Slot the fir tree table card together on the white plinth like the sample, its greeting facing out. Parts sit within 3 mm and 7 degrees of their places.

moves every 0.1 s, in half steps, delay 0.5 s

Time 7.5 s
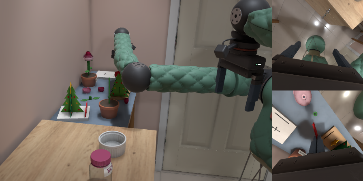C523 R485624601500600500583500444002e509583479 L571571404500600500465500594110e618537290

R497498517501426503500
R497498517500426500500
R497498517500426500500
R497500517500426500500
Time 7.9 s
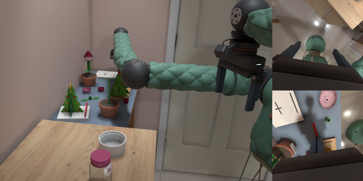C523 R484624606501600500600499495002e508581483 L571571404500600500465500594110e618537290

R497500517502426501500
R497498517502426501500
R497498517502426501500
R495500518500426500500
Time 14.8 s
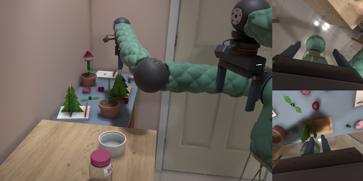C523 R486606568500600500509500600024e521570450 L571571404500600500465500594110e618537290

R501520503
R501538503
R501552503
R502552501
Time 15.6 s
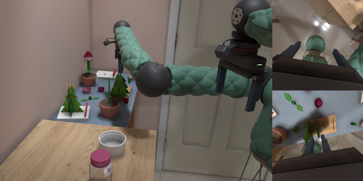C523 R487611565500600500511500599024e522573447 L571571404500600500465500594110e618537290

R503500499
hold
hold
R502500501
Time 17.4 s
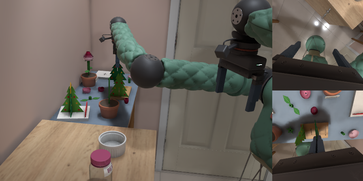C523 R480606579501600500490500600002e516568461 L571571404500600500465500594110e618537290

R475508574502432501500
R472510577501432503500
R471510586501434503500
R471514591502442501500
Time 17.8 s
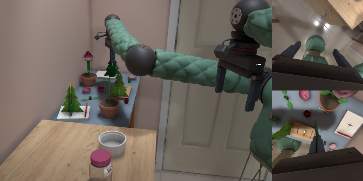C523 R472606596501600500447501585002e512564478 L571571404500600500465500594110e618537290

R472516593500454500500
R472518593500464500500
R478520576501478503500
R485520554501486503500
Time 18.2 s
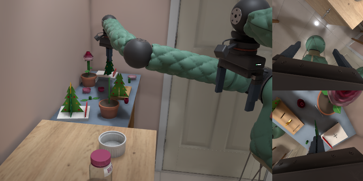C523 R466609612500600500413500550002e509562494 L571571404500600500465500594110e618537290

R493510526
hold
hold
R503494499
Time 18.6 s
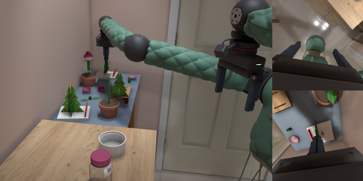C523 R460613631501600500401501516002e509563516 L571571404500600500465500594110e618537290

R502498501
R504502500
R506506499
R504506498
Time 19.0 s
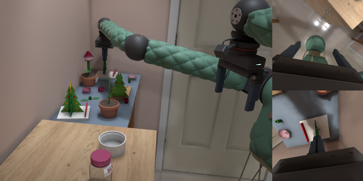C523 R457616639500600500400500510002e509564524 L571571404500600500465500594110e618538289

R503506499
R503508499
R503508499
R503510499
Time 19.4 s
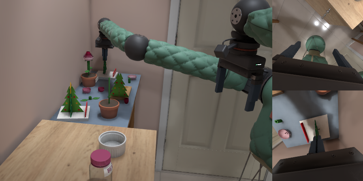C523 R457617639500600500401500510002e509564524 L571571404500600500465500594110e618538290

R503508499
hold
hold
R503500499
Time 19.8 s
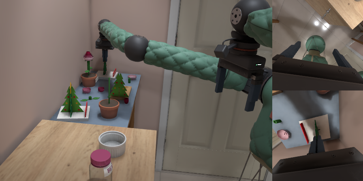C523 R458619639500600500401500510002e509565524 L571571404500600500465500594110e618538290

hold
R503496499500500500500
hold
hold
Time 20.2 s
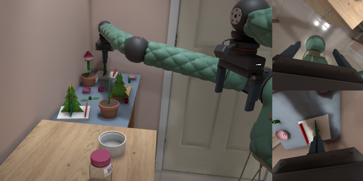C523 R458621639500600500401500510002e509566523 L571571404500600500465500594110e618538290

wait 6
R503496499500500500522
hold
hold
hold
R502484497
R503460495500504500500
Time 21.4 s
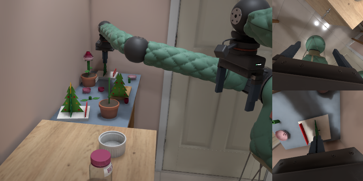C523 R458621639500600500401500510002e509566523 L571571404500600500465500594110e618538290

R506436487500508500500
R510418469500516500500
R516416441500524500500
R520436416500534500500
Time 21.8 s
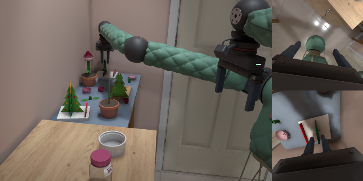C523 R458621639500600500401500510024e509566524 L571571404500600500465500594110e618538290

R525460400500546500500
R527484394500556500500
R528498397498564499500
R528504404498568499500
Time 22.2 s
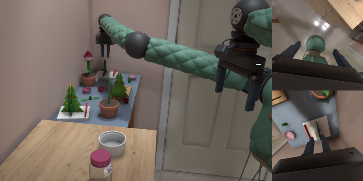C523 R458608634500600500402500518024e509561521 L571571404500600500465500594110e618538290

R529502409499570497500e505538406
R532496409499570497500
R536492409500570500500
R541490405500570500500
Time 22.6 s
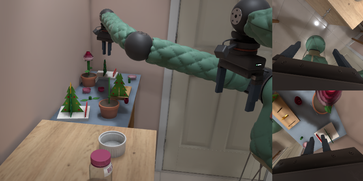C523 R463601614499600500414499551024e510557500 L571571404500600500465500594110e618538290

R545492403498566499500
R546496401498558499500
R546502397498550499500
R545506391499538497500
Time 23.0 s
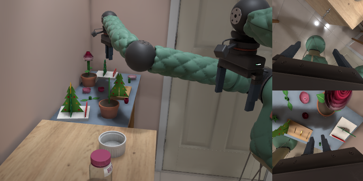C523 R469602595500600500449500586024e512562481 L571571404500600500465500594110e618537290

R542508401501526498500
R535514423500516500500
R524514451498510499500
R511508479
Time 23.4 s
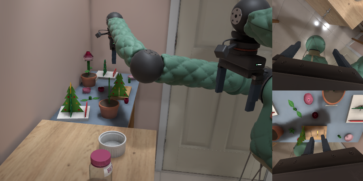C523 R478601575500600500492500600024e517565461 L571571404500600500465500594110e618537290

hold
hold
hold
hold
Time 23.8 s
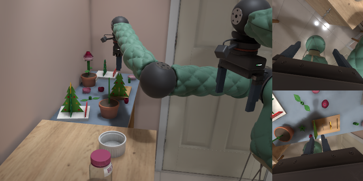C523 R485604556500600501510499600024e525570441 L571571403500600500465500594110e618537290

hold
R501498503
hold
R502498504
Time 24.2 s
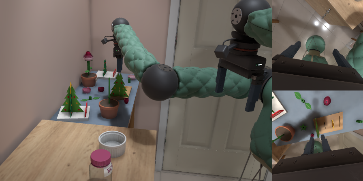C523 R486605554500600500511500599024e527571439 L571571404500600500465500594110e618537290

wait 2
R502518501
R502538501
R502546501
R502536501502500501476
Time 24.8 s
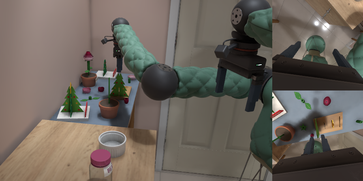C523 R486605555501600500511500599024e527571439 L571571404500600500465500594110e618537290

R503520502
R502506501
hold
hold
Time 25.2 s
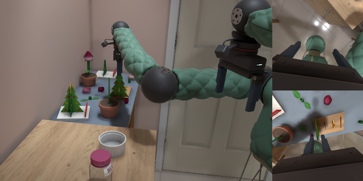C523 R486610555500600500511500599024e526574439 L571571404500600500465500594110e618537290

hold
hold
hold
hold
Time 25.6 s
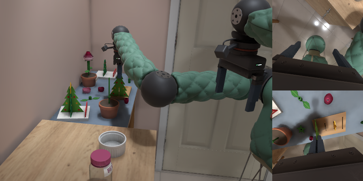C523 R486614555500600501511499599002e526577438 L571571404500600500465500594110e618537290

R502500504
hold
R502500504500500500500
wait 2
R501480503
R500458507
R493442526
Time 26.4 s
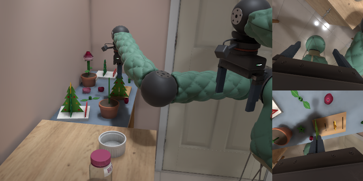C523 R486614555500600500511500599002e526577438 L571571403500600500465500594110e618537290

R487442551
R476452575
R470458592
R467464600e467454593
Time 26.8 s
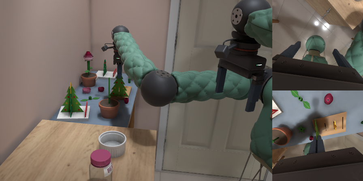C523 R486613555500600500511500599002e526576438 L571571404500600500465500594110e618537290

R466466602e475438595
R466464599e477450597
R468466596
R466466599
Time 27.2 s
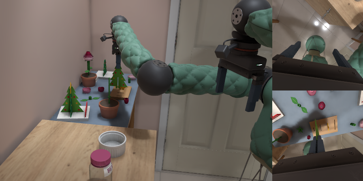C523 R483602564500600500511500599002e522569448 L571571404500600500465500594110e618537290

R467468600
R468470598
R470472599
R470474599
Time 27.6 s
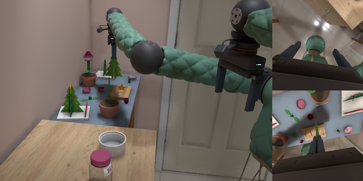C523 R475595584501600500511500599002e516558468 L571571404500600500465500594110e618537290

R472476601501498503500
R470478599
R472482596
R478490576
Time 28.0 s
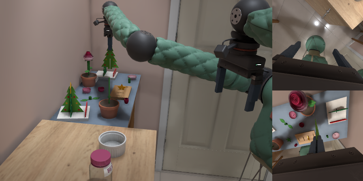C523 R468589606501600500511500599002e512554490 L571571404500600500465500594110e618537290

R485496554
R491496525
hold
hold
